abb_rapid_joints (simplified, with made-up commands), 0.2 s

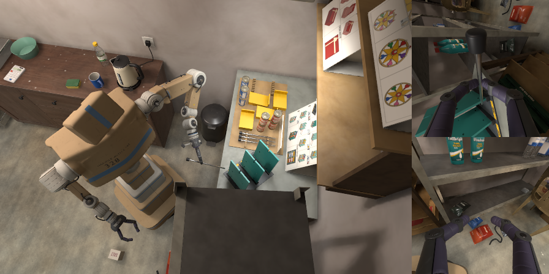R joints -34 5 -3 112 -3 -18 88, 333 -250 792, 85 11 -52, 17 -98 6, 40, tips 0 -29 146, 0 28 147. L joints 30 84 -95 132 30 -18 49, 339 301 917, 76 -40 -52, -44 28 -85, 2, tips 0 10 145, 0 -9 146. Torso joints 543. Base. Camera 724 -36 2306, -31 31 -90, 72 69 -1
T_ROB_R: MoveAbsJ [-34.3,4.8,-3.2,112.2,-3.2,-18.2,87.7], v10, fine, tool0;
T_ROB_R: g_MoveTo 39.6;
T_ROB_R: Set_thumb [0.0,-28.7,145.8];
T_ROB_R: Set_index [0.0,27.6,146.6];
T_ROB_L: MoveAbsJ [29.9,83.8,-94.9,131.6,30.3,-18.4,48.7], v10, fine, tool0;
T_ROB_L: g_MoveTo 2.3;
T_ROB_L: Set_thumb [0.0,9.6,145.3];
T_ROB_L: Set_index [0.0,-9.3,145.9];
Set_torso [543.2];
Set_base [0.0,0.0,0.0];

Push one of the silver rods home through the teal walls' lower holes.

T_ROB_R: MoveAbsJ [-34.3,4.7,-3.2,112.1,-3.2,-18.1,87.7], v10, fine, tool0;
T_ROB_R: g_MoveTo 39.8;
T_ROB_R: Set_thumb [0.0,-28.1,145.9];
T_ROB_R: Set_index [0.0,28.1,146.1];
T_ROB_L: MoveAbsJ [31.4,72.8,-92.3,130.9,31.1,-29.8,50.3], v300, fine, tool0;
T_ROB_L: g_MoveTo 0.0;
T_ROB_L: Set_thumb [0.0,-2.6,139.5];
T_ROB_L: Set_index [0.0,9.1,137.1];
Set_base [0.0,-0.1,0.0];
